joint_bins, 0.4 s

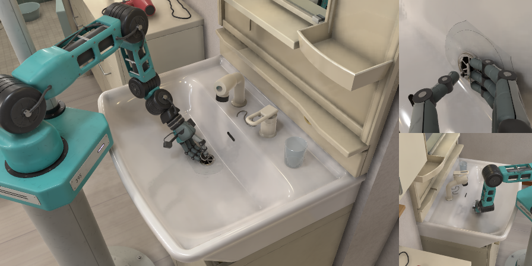R joints -72 79 104 46 -4 -90, 356 333 674, 69 -19 -70, -67 19 -72, 15, tips 0 -16 121, 19 13 123, 0 13 123, -19 13 123. Camera 696 -507 1590, -28 69 -67, 94 32 -6

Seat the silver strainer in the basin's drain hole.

127 128 128 128 129 129 37 128 127 128 128 129 128 128 129 128 128 129 128
